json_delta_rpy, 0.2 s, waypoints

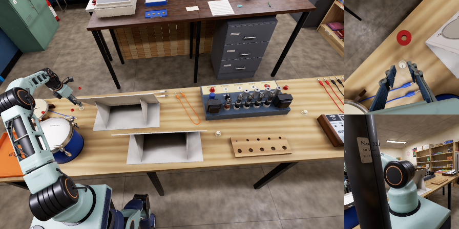R 665 224 63, 13 -7 -99, -49 -87 0, 40. Base. Camera -107 -418 945, 57 2 -82, -5 -100 -6

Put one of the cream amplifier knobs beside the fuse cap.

{"arm": {"position": {"x": -1.8, "y": -0.8, "z": -16.0}}, "base": {"forward": 0.4, "left": 0.7, "turn_left": 0.0}}
